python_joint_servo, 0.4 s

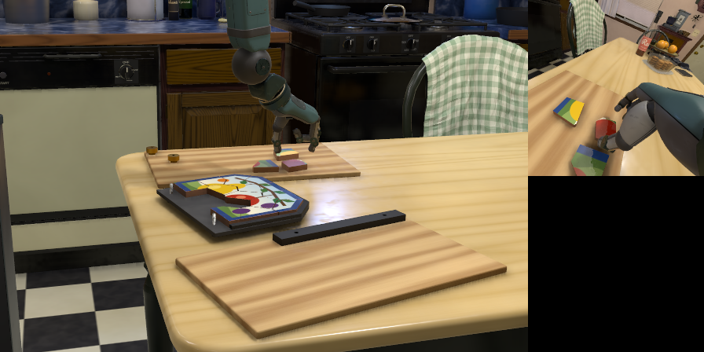R joints -37 87 87 -35 32, 490 357 805, -7 35 -94, 98 20 0, 38, tips 15 10 125, 15 84 125, 6 43 74. Torso joints 877. Base. Camera 409 -1138 1198, 1 96 -29, 100 0 2
arm.servo_j([-0.638, 1.512, 1.517, -0.615, 0.561])
arm.gripper.move(0.038)
arm.move_thumb(0.015, 0.010, 0.125)
arm.move_index(0.015, 0.084, 0.125)
arm.move_middle(0.006, 0.043, 0.074)
torso.move(0.877)
base.move(0.000, 0.000, 0.000)

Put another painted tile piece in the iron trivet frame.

arm.servo_j([-0.638, 1.531, 1.494, -0.608, 0.553])
